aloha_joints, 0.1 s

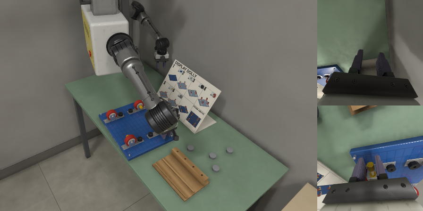R joints 21 80 -77 126 49 -51 134, 227 -365 63, -3 12 -99, -98 -20 0, 26. L joints 80 46 -113 115 70 -66 -26, 420 210 149, 0 0 -100, 98 -17 0, 36. Torso joints 484. Base. Camera -208 -1216 1052, 31 71 -63, 93 -36 6
[1.400, 0.809, -1.973, 2.010, 1.216, -1.158, -0.445, 0.38, 0.374, 1.391, -1.336, 2.196, 0.864, -0.891, 2.341, 0.28, 0.484, 0.000, 0.000, 0.000]

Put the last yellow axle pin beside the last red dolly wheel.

[1.400, 0.809, -1.973, 2.010, 1.216, -1.158, -0.445, 0.38, 0.375, 1.392, -1.336, 2.197, 0.864, -0.892, 2.340, 0.32, 0.484, 0.000, 0.000, 0.000]
